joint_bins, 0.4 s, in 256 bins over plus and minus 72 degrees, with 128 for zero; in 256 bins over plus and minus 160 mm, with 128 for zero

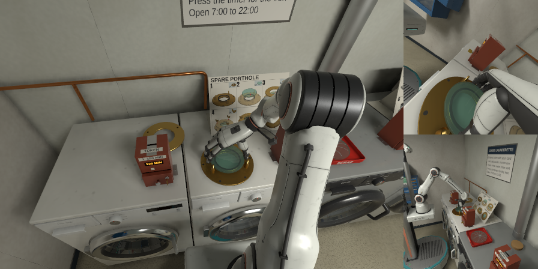R joints 18 28 107 19 78 -155, 534 -23 888, 1 3 -100, 0 100 3, 136, tips 21 -20 173, 31 156 173, 6 156 175, -18 150 172, -39 146 146. Torso joints 519. Base. Head -6 46. Camera 22 148 1587, 69 -7 -72, -10 -99 0

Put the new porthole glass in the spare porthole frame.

128 127 128 128 128 128 255 128 121 124 128 133 124 128 133 124 128 134 124 128 133 124 128 128 128 128 128 128
